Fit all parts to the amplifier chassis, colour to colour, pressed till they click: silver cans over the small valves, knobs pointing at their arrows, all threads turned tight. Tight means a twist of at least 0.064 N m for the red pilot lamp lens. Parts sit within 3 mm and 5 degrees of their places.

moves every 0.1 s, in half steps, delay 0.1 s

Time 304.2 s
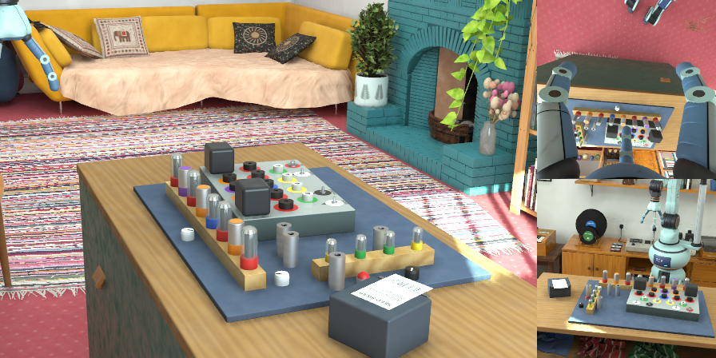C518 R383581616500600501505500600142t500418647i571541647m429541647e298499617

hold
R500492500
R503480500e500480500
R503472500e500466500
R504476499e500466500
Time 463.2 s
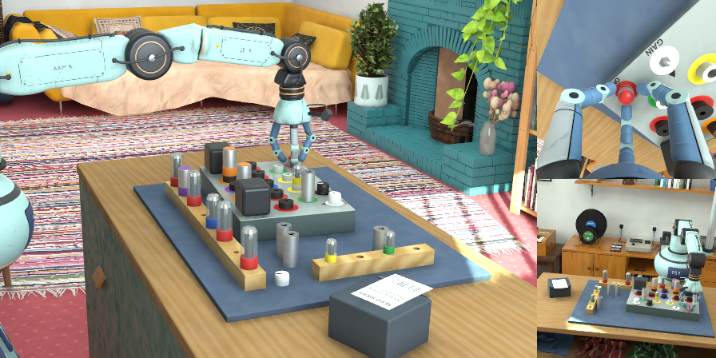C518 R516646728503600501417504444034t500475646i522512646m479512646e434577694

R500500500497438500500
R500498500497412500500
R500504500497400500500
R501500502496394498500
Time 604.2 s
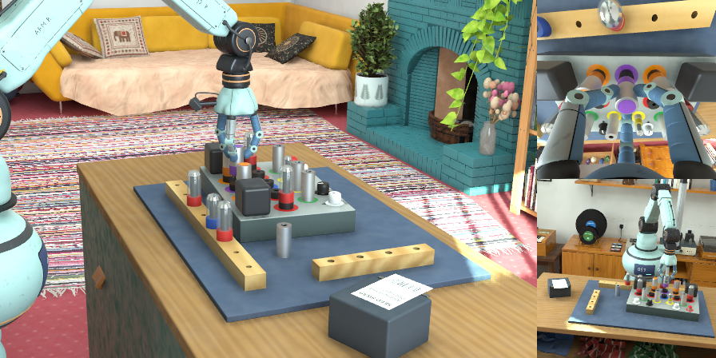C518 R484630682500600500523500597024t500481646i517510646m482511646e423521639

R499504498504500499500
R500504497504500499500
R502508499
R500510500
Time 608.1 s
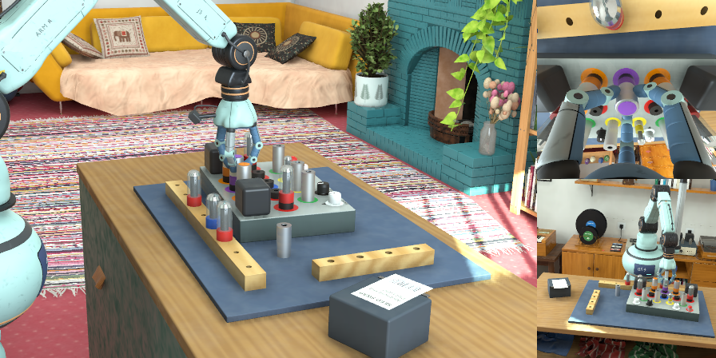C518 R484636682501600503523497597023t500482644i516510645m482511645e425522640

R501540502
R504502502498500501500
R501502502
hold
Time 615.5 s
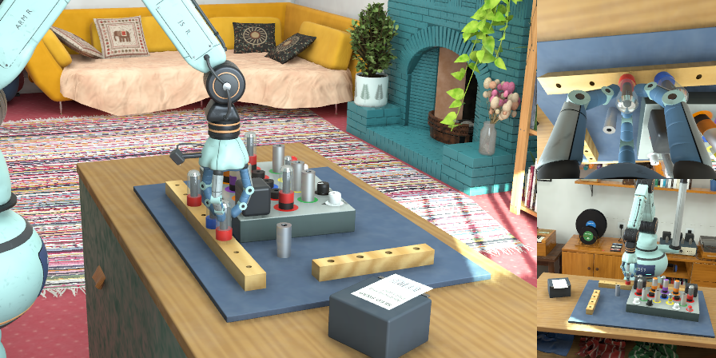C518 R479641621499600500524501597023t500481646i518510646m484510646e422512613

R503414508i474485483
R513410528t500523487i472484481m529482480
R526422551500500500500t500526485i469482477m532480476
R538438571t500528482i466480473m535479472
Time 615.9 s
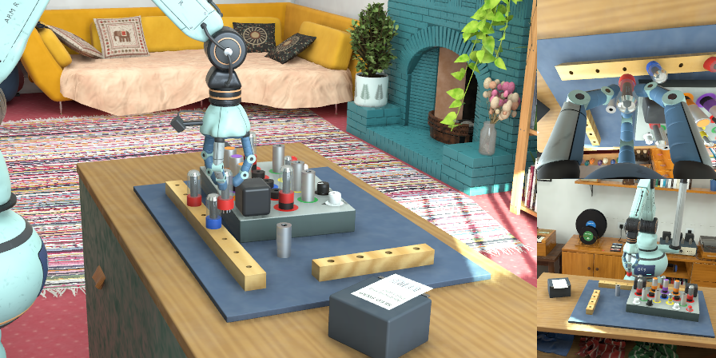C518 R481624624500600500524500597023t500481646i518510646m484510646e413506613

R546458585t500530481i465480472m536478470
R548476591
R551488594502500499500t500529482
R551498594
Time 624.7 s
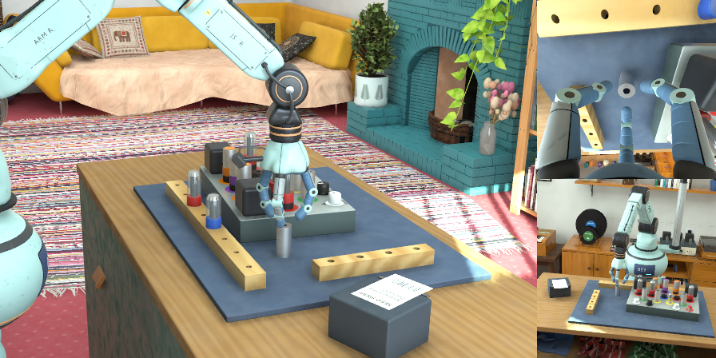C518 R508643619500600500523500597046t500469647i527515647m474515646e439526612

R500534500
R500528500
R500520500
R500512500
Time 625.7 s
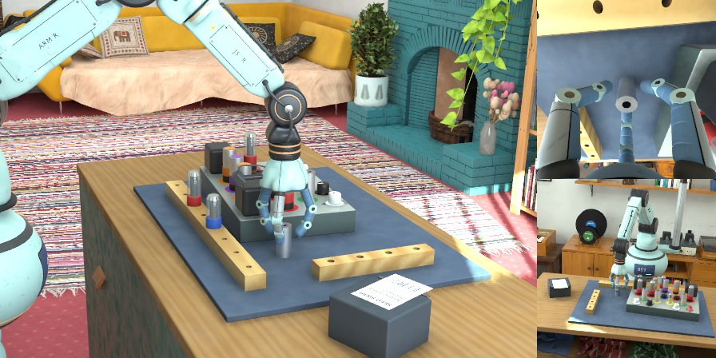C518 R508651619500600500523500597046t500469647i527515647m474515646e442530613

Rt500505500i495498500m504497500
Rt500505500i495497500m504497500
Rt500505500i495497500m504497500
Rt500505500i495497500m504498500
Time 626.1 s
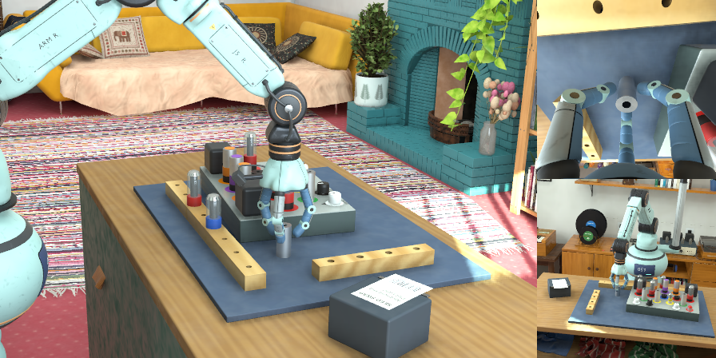C518 R508651619500600500523500597034t500475647i522513647m478513647e442530613

Rt500505500i495497500m504498500
Rt500505500i495497500m504498500
Rt500506497i491495496m508495496
Rt500518490i477487485m523487486
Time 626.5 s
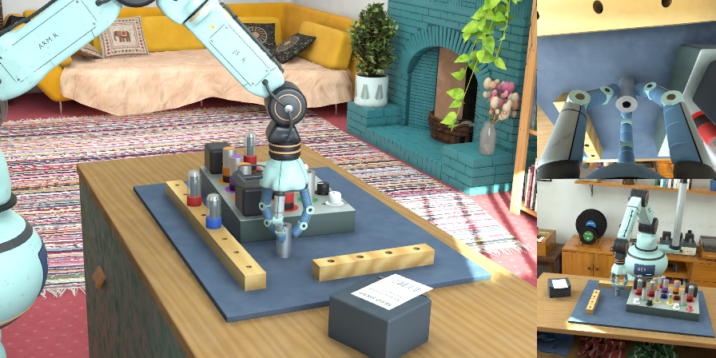C518 R508651619500600500523500597026t500480647i518511648m481511647e442530613

Rt500527482i466480472m534480473
Rt500529481i464480469m536480471
R500488500t500528482i465480470
R500466500t500527483
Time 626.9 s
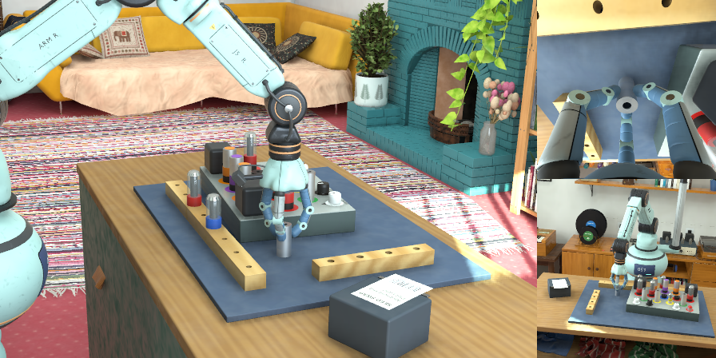C518 R508651619500600500523500597021t500483645i516510646m483510646e442530613

R500440500
R499414498m534479472
R498398501
R500394507
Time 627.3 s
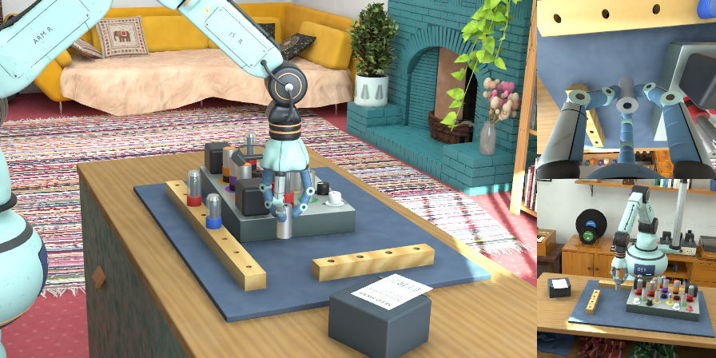C518 R508638619500600500523500597021t500483645i516510646m483511646e437524612

R502402526
R502418553
R504438579501500502500
R506458595
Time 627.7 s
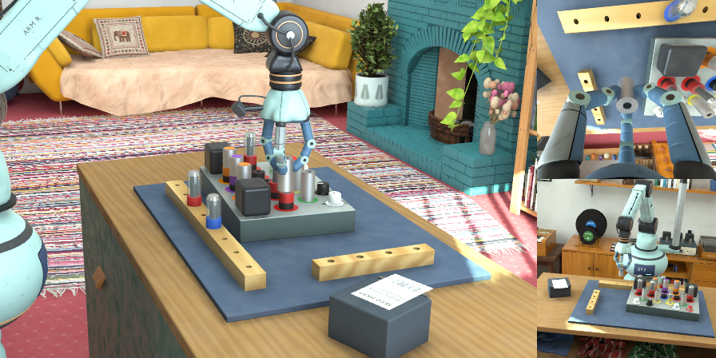C518 R508617625500600500523500597021t500483645i516510646m483510646e429517614

R507476602
R506488605
R506496608
R507498607
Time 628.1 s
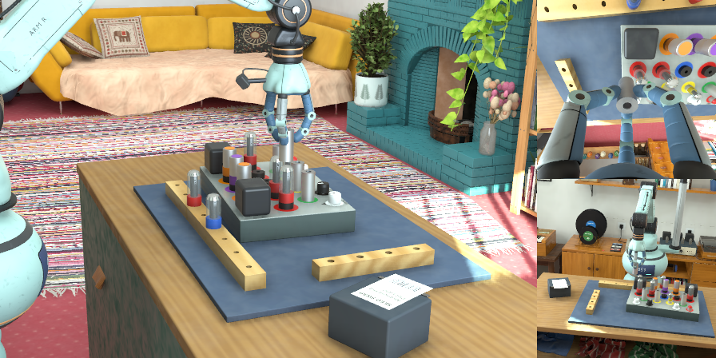C518 R509610647500600500523500597021t500483645i516510646m483510646e430520623

R506498608
R506498608
R506500608
R506506605
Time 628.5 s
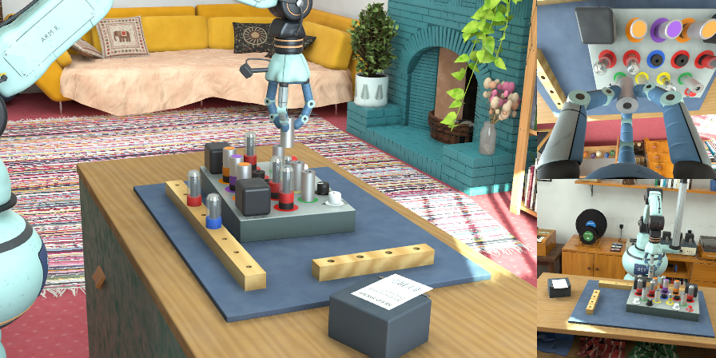C518 R511610671500600500523500597021t500483645i516510646m483510646e434528634

R508516604
R507530597
R506538575
R504542542
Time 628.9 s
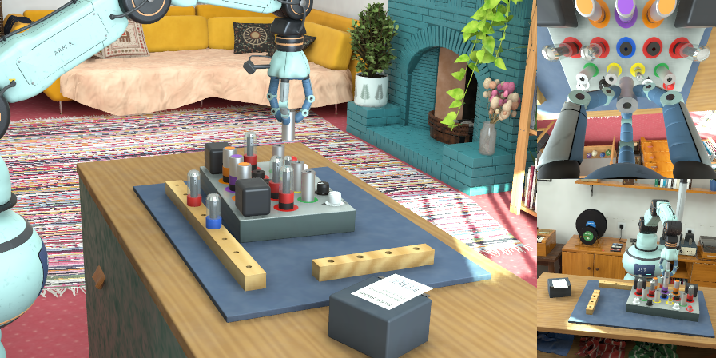C518 R512613693499600499523501597021t500483645i516510646m483510646e439544647

R501534514
R500522503
R500510500502500499500
R501504502t500526484i464480470
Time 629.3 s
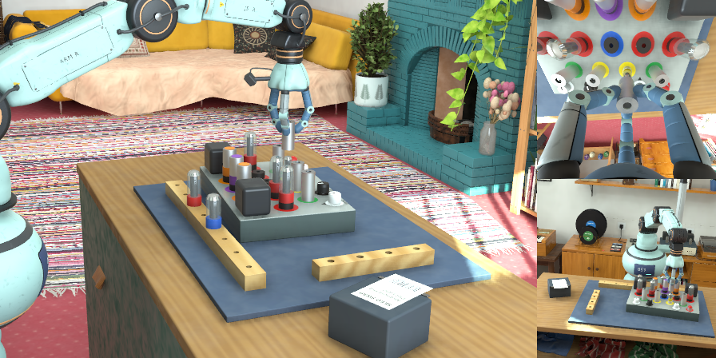C518 R512620699500600500523500597021t500483645i516510646m483510646e440550651

hold
hold
hold
hold
R499502498501500502500
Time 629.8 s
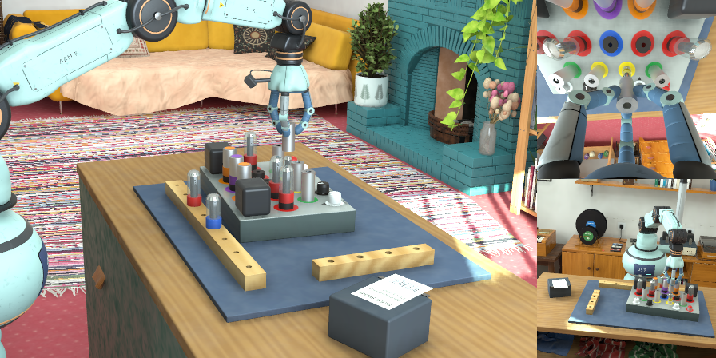C518 R512621699500600500523500597021t500483645i516510646m483510646e440550650

R499504498
R502506499503500500500
R502508499503500500500
R500512500
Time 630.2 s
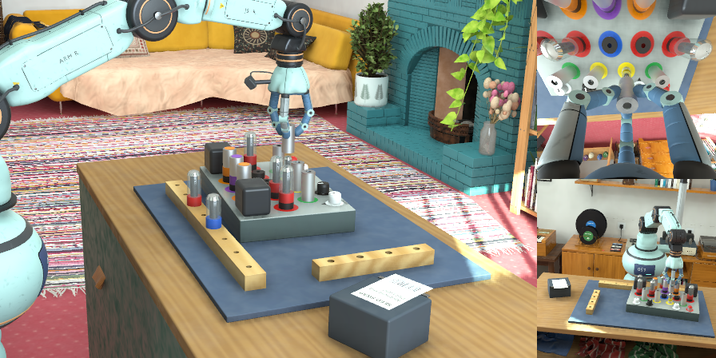C518 R512622699499600502523498597021t500483645i516510646m483510646e440550650

R500518500
R500526500
R500532500
R500534500
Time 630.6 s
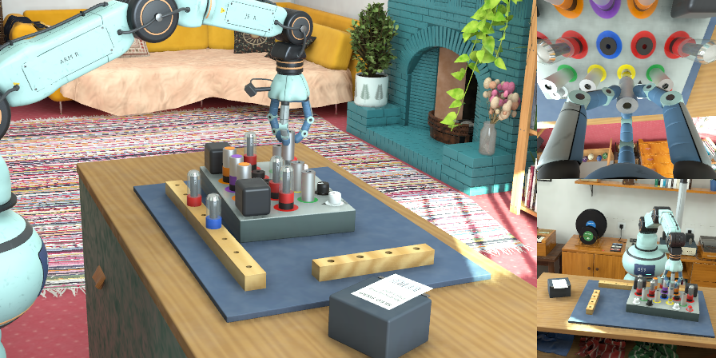C518 R512626699499600502523498597021t500483645i516510646m483510646e441551650

R500534500
R500528500
R500518500
hold
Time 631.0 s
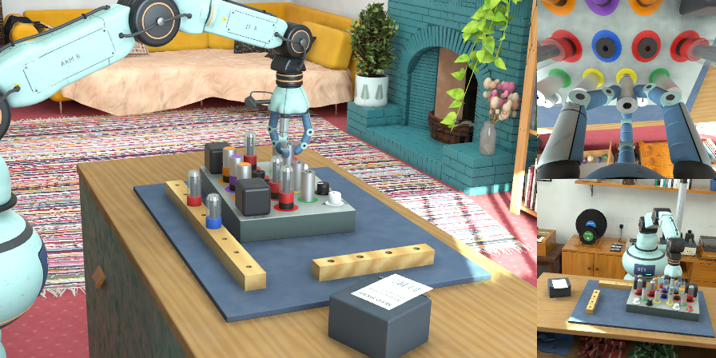C518 R512633699499600502523498597021t500483645i516510646m483510646e441553650

R500502500
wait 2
R500502500
R500506500
R500510500
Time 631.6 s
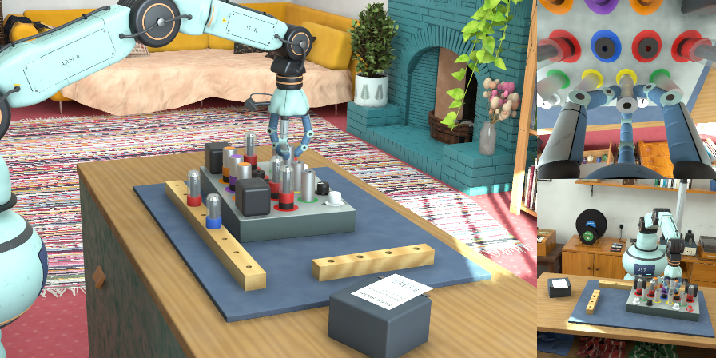C518 R512634699499600502523498597021t500483645i516510646m483510646e441553650

R500512500
R500512500
R500510500
R500510500
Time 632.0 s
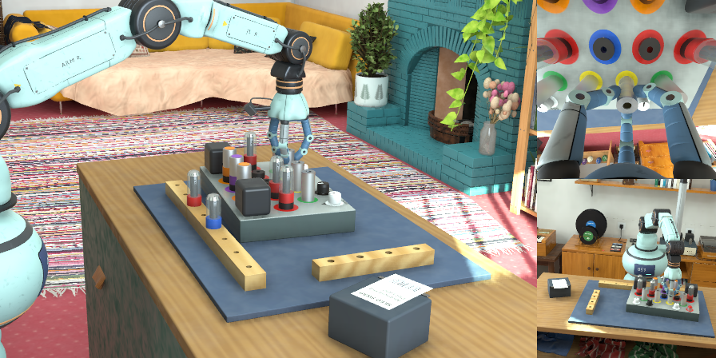C518 R512637699499600502523498597021t500483645i516510646m483510646e442554651

R500512500
R500512500
R500512500
R500514500
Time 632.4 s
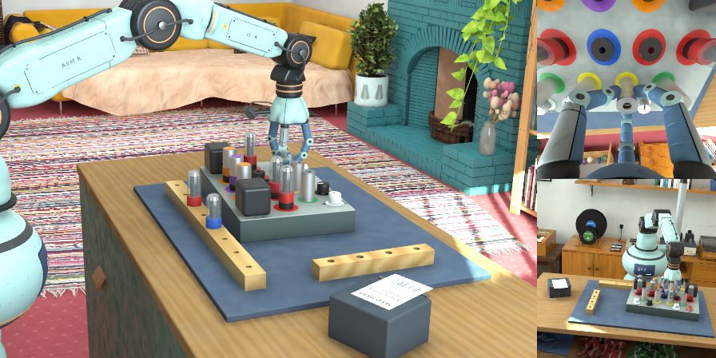C518 R512639699499600502523498597021t500483645i516510646m483510645e442554651

R500518500
R500522500
R500526500
R501530502t500527483i466479471
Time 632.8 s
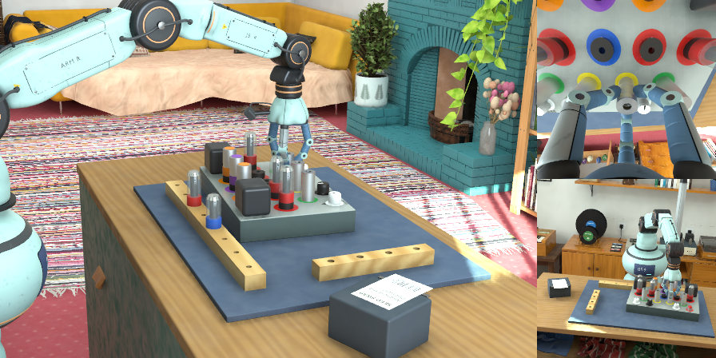C518 R512639699500600502523498597021t500483645i516510646m483510645e442555651

R501534502
R500536500
R504504502500500500500
R503502500500500503500
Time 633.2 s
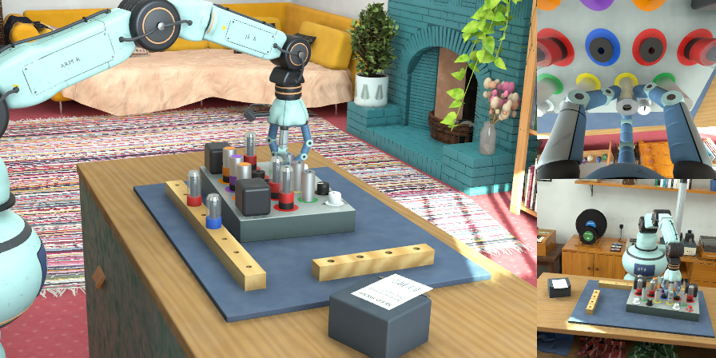C518 R512639699500600503524497597021t500483645i516510645m483510645e442555651

hold
Ri466480472m534481474
hold
hold
R500502500
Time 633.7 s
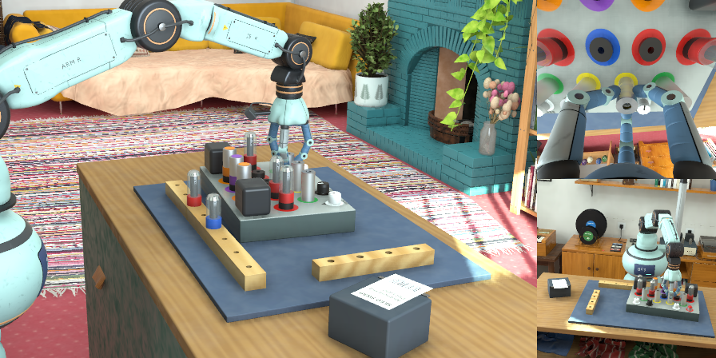C518 R512639699499600503524498597021t500482645i516509645m483510645e442555651

R500498500
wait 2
Rt500515493i481489489m519489490
Rt500500499i499500500m501500500
Rt500498500i501501500m499501500
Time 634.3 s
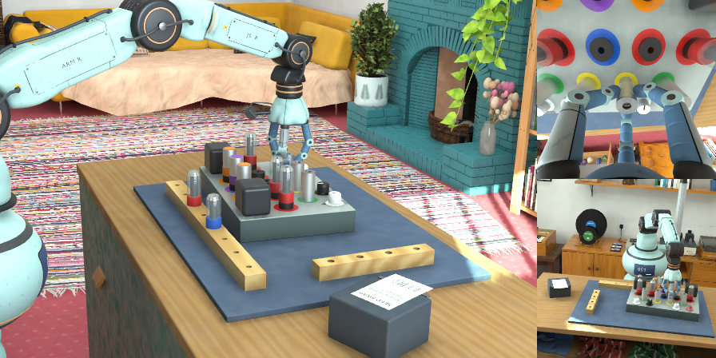C518 R512639699499600503524498597022t500482645i516509646m482510645e442555651

Rt500496500i503502500m497502500
R499500498t500491500i508505500m492504500
Rt500490501i510506500m490505501
Ri507504500m494503501
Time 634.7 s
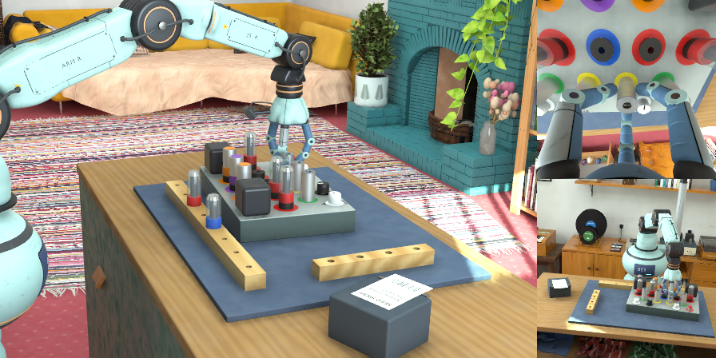C518 R512639699499600503524498597036t500474645i522513646m477513646e442555651

hold
hold
hold
R500488500
R500466500
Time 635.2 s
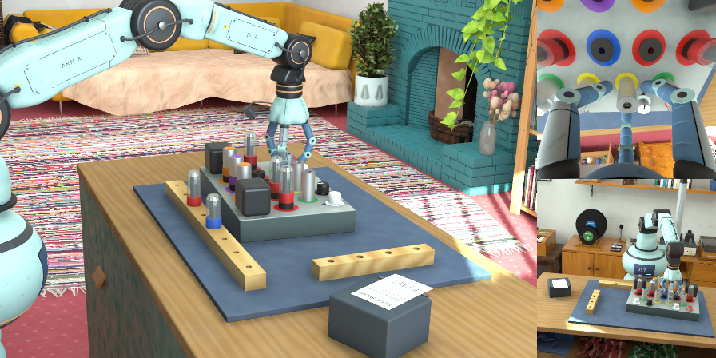C518 R512639699499600503524498597047t500469646i527516646m473515647e442554651

R494444492500504500500
R486428478500510500500
R472432456498520501500
R457450432498528501500
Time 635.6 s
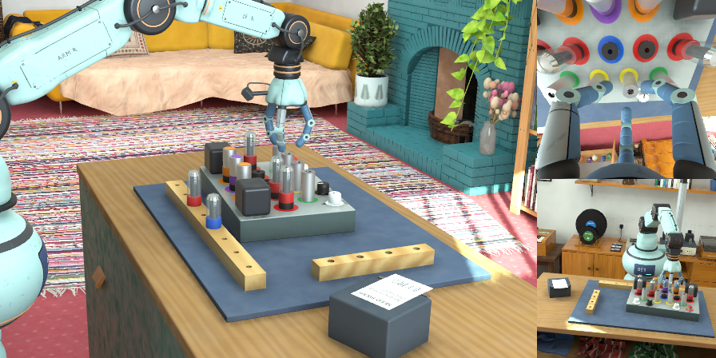C518 R510626696499600503529498596047t500469646i527516646m473515647e439547648

R449470418500532500500
R445484414499536498500
R445496414498536501500
R447502415497534502500
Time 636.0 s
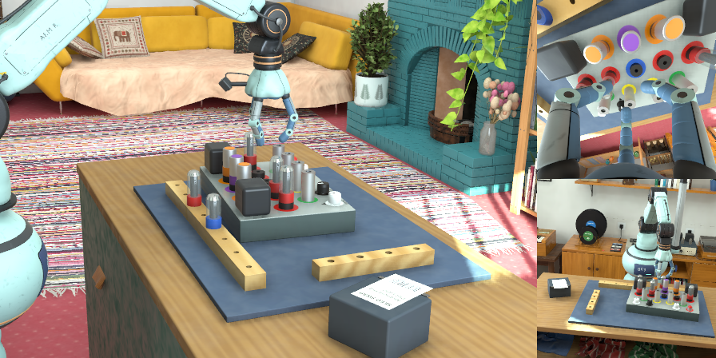C518 R499620678501600502552498585047t500469646i527516646m473515647e429525637

R445504414497534502500
R444504412498536501500
R445506414498536501500
R447510415498534501500
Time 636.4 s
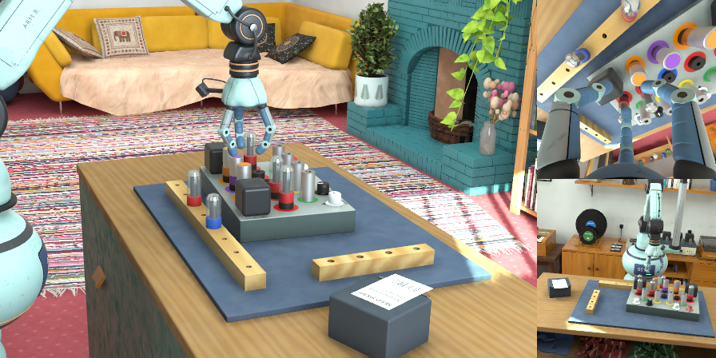C518 R487620658501600501573498568047t500469646i527516646m473515647e420513627

R448520417498532501500
R450532420498530501500
R459538436497524502500
R476538461498514501500
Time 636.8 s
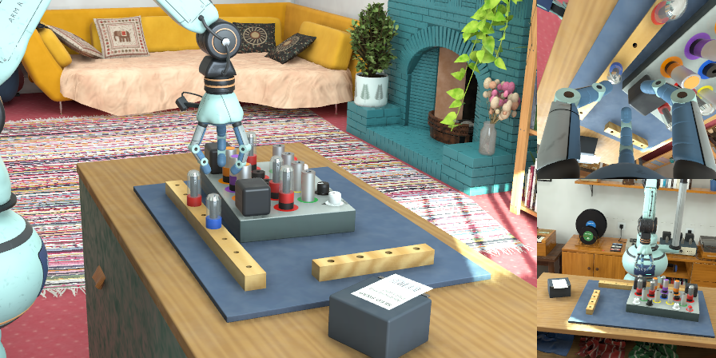C518 R476626640501600501587499548047t500469646i527516646m473515647e412506619

R490532483
R496522495498500501500
R500512500
R501504502
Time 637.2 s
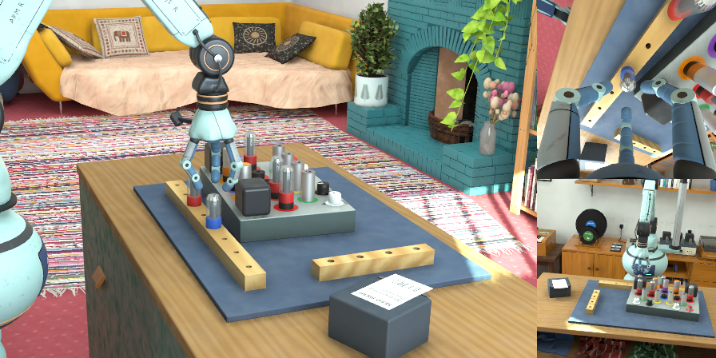C518 R474631637500600500589500545047t500469646i527516646m473515647e414507618

hold
hold
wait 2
R497508502
R496516505
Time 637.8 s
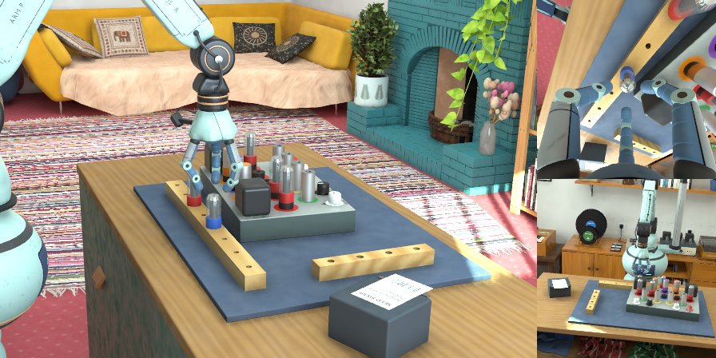C518 R474632637500600500589500545047t500469646i527516646m473515647e414507618

R498528504
R500536503
R500536500
R500532500
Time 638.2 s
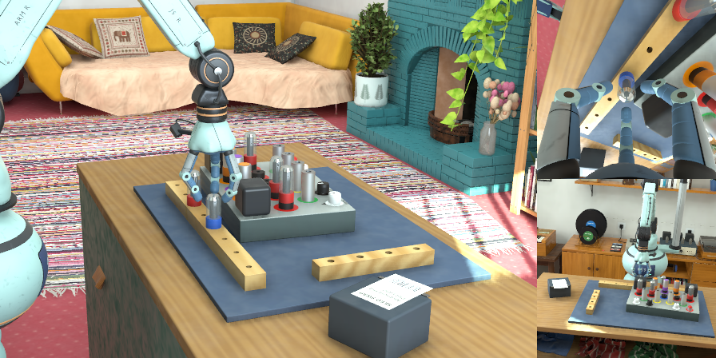C518 R473639638500600500589500545047t500469646i527516646m473515647e417509620

R502524499502502499500
R500514500
R500506500
hold
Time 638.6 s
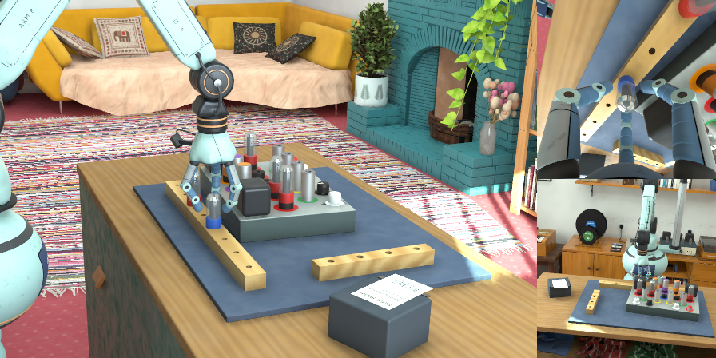C518 R473643638500600500590500544047t500469646i527516646m473515647e421512621

hold
Rt500504500i497498500m504498500
hold
Rt500504500i497498500m505498500
Rt500504500i497498500m504498500
Rt500504500i497498500m504498500
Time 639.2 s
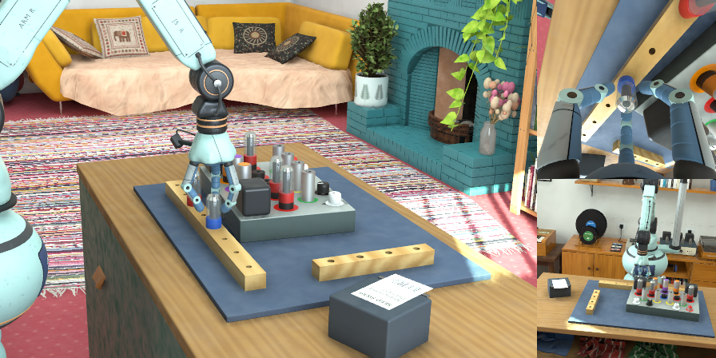C518 R473643638500600500590500544039t500473646i525514646m476514647e421512621

Rt500504500i497498500m504497500
Rt500504500i497498500m504497500
Rt500504501i497498501m505497500
Rt500502501i497498501m501500500
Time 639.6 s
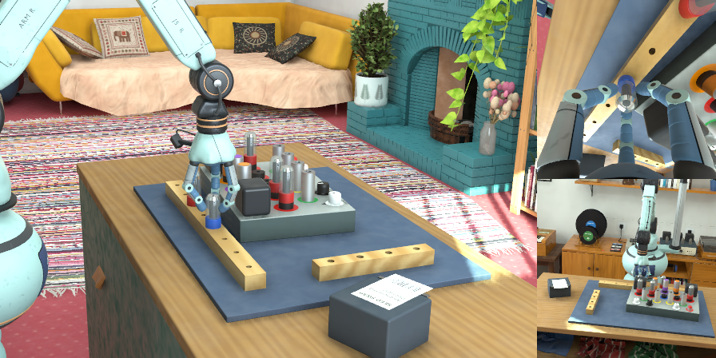C518 R473643638500600500590500544030t500478646i521512646m481511647e421512621

Rt500499500i496498501
Ri495497499m500500499
Rt500514494i486492492m516490492
Rt500524488i476486484m527484483
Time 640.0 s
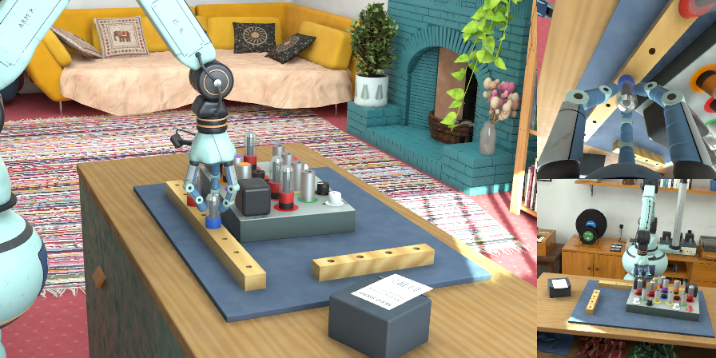C518 R473643638500600500590500544028t500478647i519511648m481511647e421512621

Rt500525487i475485482m529483481
R500490500i475485483
R500470500t500523488
R501446502
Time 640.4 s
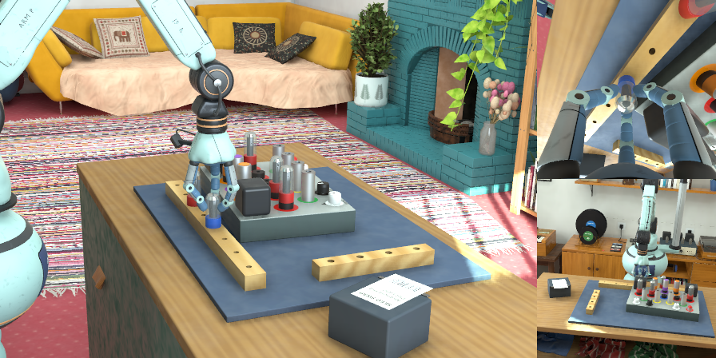C518 R473642638500600500590500544023t500480646i516510646m483510646e420512620

R502422506
R510412520t500525487i474484482m529482480
R522416539t500528485i471482478m532480476
R533432558t500530482i468481474m535478472
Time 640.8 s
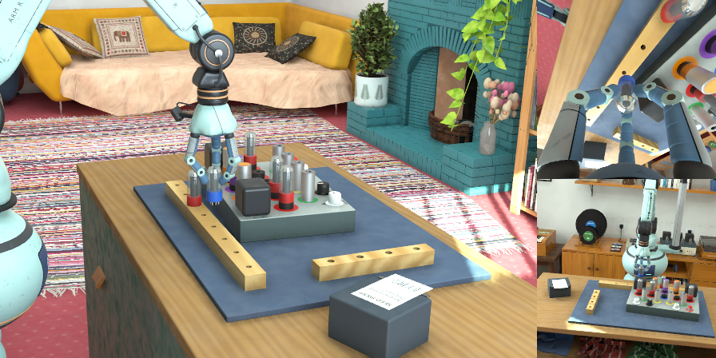C518 R474627640501600500590499545023t500480646i516510646m483510646e412506618

R542448573t500531481i466480473m536477470
R545464581
R546476585i467479473
R547486587
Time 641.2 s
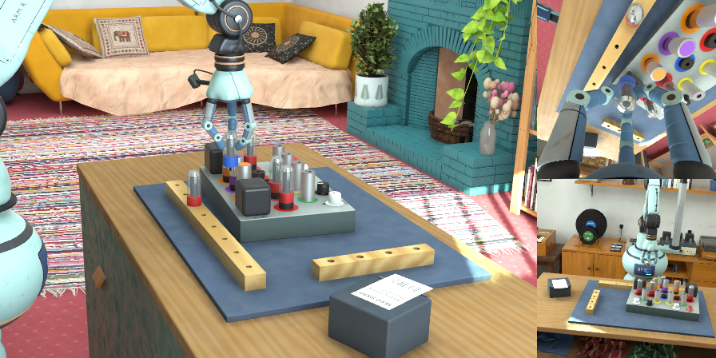C518 R483615655500600500590500544023t500481646i516510646m483510646e413508623

R549494588
R549506588
R547520582
R541540572
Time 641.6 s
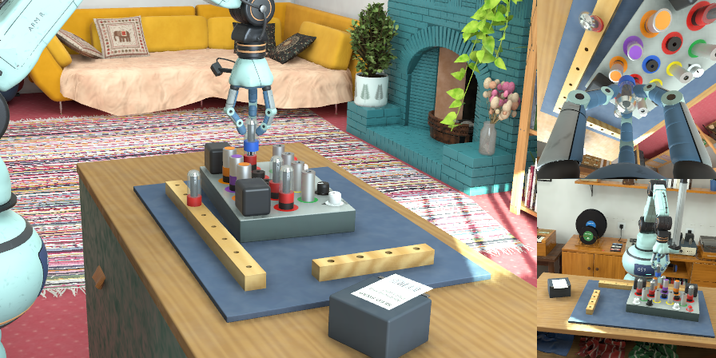C518 R493613674500600500590500545023t500481646i516510646m483510646e423518633

R531560554
R520562533
R508550514
R501532502
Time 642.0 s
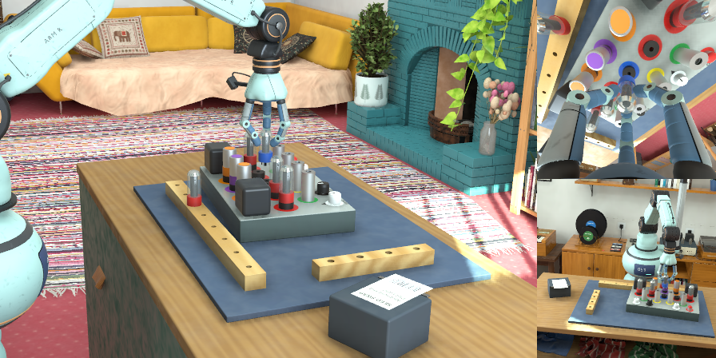C518 R500625686500600500590501545023t500481646i516510646m483510646e431530642

R499520498t499529483i469480476m534478473
R500512500t499523488i476484483m528481481
Ri476484484m527482481
hold
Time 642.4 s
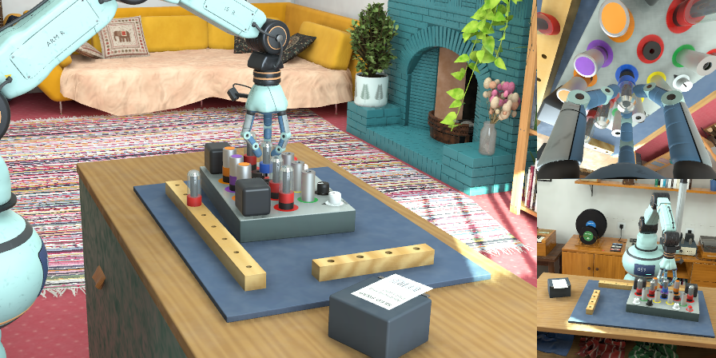C518 R500630687500600500590500545023t500481646i516510646m483510646e432532643

hold
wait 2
R500500500498498501500
R500502500
R501504502498500501500
